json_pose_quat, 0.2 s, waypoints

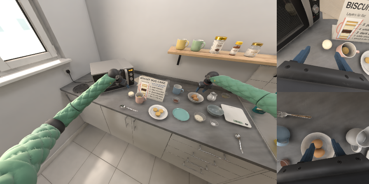R 895 -663 1001, 26 -3 -97, -12 -99 0, 55. L 888 112 1089, 50 -25 -83, -53 -85 -7, 82. Base. Head -1 38. Camera 153 -6 1592, 78 -2 -62, -2 -100 0
{"right": {"position": [0.895, -0.663, 1.001], "rotation": [0.007, 0.990, -0.061, 0.130], "gripper": 0.055}, "left": {"position": [0.888, 0.112, 1.089], "rotation": [0.049, 0.917, -0.274, 0.286], "gripper": 0.082}, "base": [0.000, 0.000, 0.000], "head": [-0.023, 0.662]}

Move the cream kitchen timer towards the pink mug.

{"right": {"rotation": [0.010, 0.989, -0.060, 0.132]}, "left": {"position": [0.897, 0.082, 1.049], "rotation": [0.065, 0.918, -0.283, 0.269]}, "base": [0.000, 0.000, 0.001], "head": [-0.020, 0.661]}
